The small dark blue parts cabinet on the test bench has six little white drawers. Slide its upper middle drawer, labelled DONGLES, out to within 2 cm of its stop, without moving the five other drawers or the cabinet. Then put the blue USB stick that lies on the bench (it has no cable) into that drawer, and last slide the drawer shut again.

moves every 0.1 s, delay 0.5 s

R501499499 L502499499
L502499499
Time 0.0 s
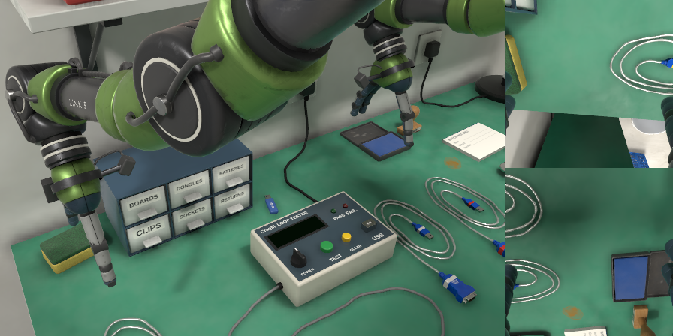C536 R568630459500600500449500586126t500425646i512574647m488574647e600544404 L438630373500600500551500414126t500575645i512426647m488426647e491545334

hold
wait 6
R502499499501500501500 L503500498500501500500t500499500i500501500m500501500
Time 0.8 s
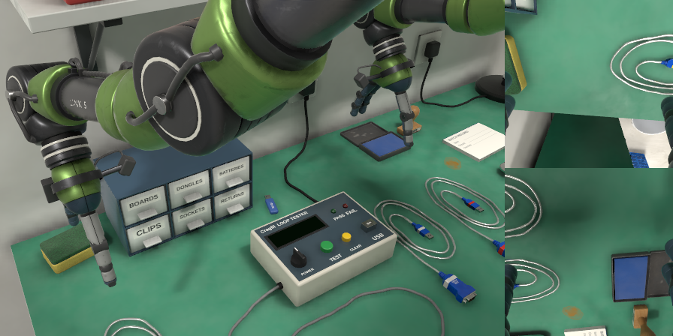C536 R567630459500600500449500586126t500425646i512574647m488574647e600543405 L438630373500600500551500414126t500575645i512426647m488426647e491545334

R500502501504500502500 L511508497500505501500t500491500i500509500m500509500
R499506503507500504500 L521518496500510503500t500488500i500512500m500512500
R496509507511500507500 L531525496500516504500t500489500i500511500m500511500
R496511508514500509500 L537527497499520505500t500489500i500511500m500511500
R495509510516500510500 L539522500499522506500t500489500i500511500m500511500
R495507509517500511500 L538516504500523506500t500489500i500511500m500511500
R495504509518500511500 L536508508500523506500t500489500i500511500m500511500
R495501508518500511500 L534502511501524506500t500489497i500511496m500511496
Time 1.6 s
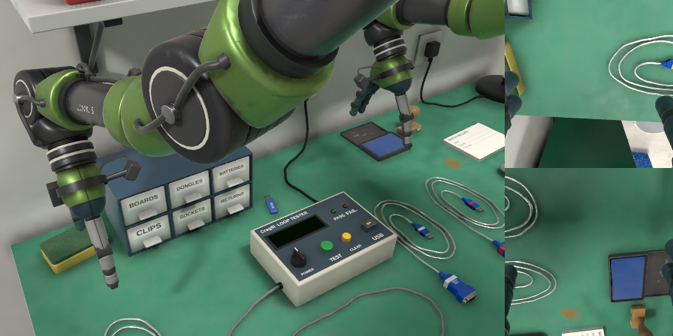C536 R567631460498600503449496586126t500425646i512574647m488574647e601545403 L441633373499600500547500412116t500567646i512434647m488434647e494547333

R496496507518500511500 L532496515501524506500t500489493i500511492m500511492
R496493506518500511500 L531491518501524507500t500488487i500513486m500513486
R497489504518500511500 L531485521501523507500t500488486i500512487m500512487
R498486503518500511500 L531480523501523507500t500489490i500511491m500511491
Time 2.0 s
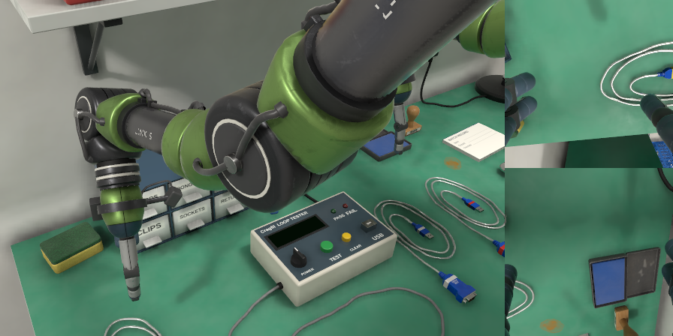C536 R565634464489597519450477584126t500425646i512574647m488574647e606552396 L452640373493600500526502403090t500554646i512447647m488447647e506557328

R499482501518500511500 L532476525502523506500t500498499i500499500m500499500
R500479500518500511500 L532473526502523506500t500495497i500503498m500503498
R501475499518500511500 L533470527502523506500t500496499i500504499m500504499
R502471497518500511500 L534467527502523506500t500499501i500503497m500503497
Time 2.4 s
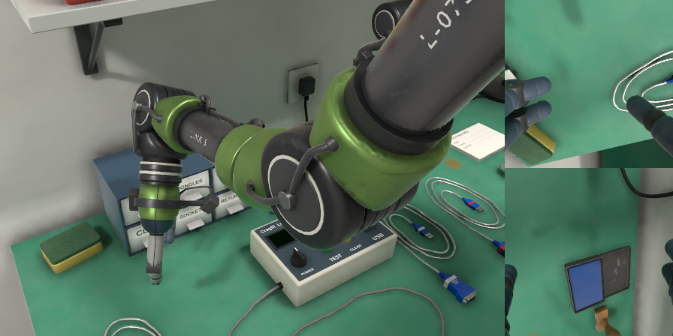C536 R563634467478590538454456577126t500425646i512574647m488574647e611559386 L463640377487599504499504400060t500540639i512463639m488463639e517562323

R503467495518500511500 L536464527503524506500t500491495i500511497m500511497
R504465494517500511500 L537462527503524506500t500497499i500501500m500501500
R505461492517500511500 L539460526503524507500t500492496i500504499m500504499
R506458490518500511500 L540459524503523507500t500502502i500497502m500497502
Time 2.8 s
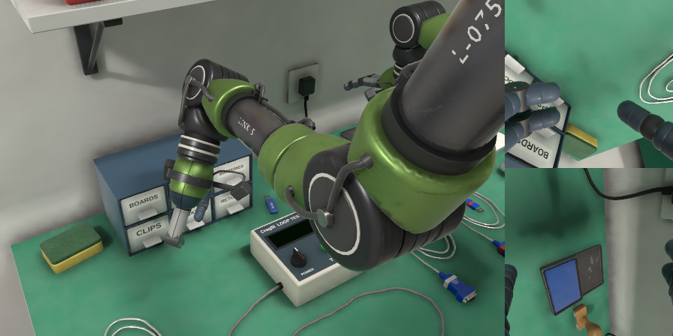C536 R562629468469579553460438568126t500425646i512574647m488574647e618565375 L471634384482598509476504403045t500532631i512470632m488470632e525565320

R507455488518500511500 L541457521503523507500
R508453486518499511500 L541456519503523506500i500498501m500498501
R509451485517499511500 L541456515503523506500
R510452484516500510500 L540458512503522506500
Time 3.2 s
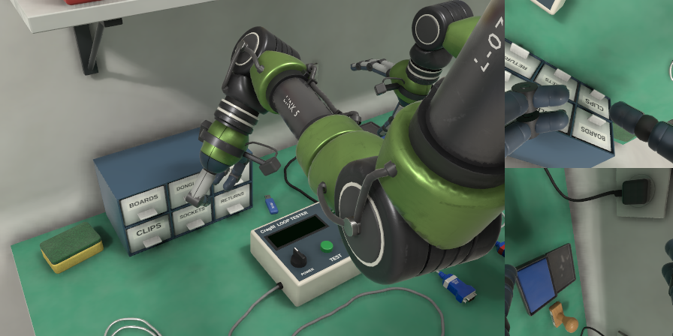C536 R562618468460560569469420552126t500425646i512574647m488574647e624569364 L484622395478596518448504415029t500524628i512478629m488478629e531567317

R509456485515500509500 L536462508503520506500
R508463487512500508500 L530469505502517505500
R505474491508500505500 L520480502501511503500
hold
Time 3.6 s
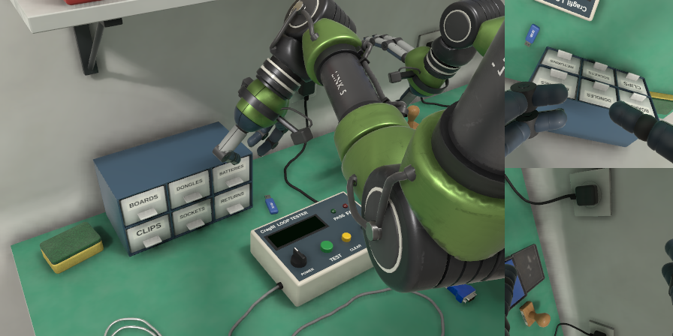C536 R564604465454541579479409535126t500425646i512574647m488574647e631570353 L497608402477594526427501431033t500525629i512475631m488475631e536568315

R501494497502500501500
hold
hold
hold
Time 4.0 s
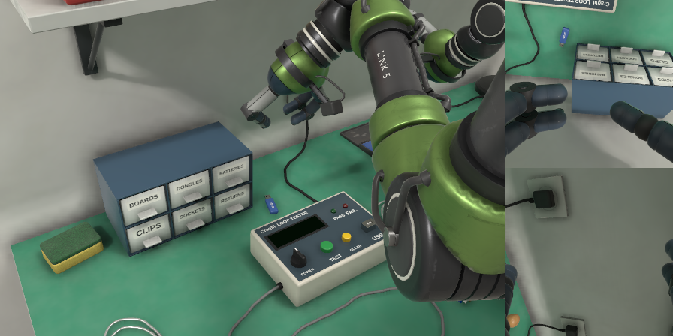C536 R567589460450522584488403519126t500425646i512574647m488574647e637571343 L509596406478591535414498450033t500526630i512475630m488475630e539568312

hold
hold
R500499498 L501498498
R500499498
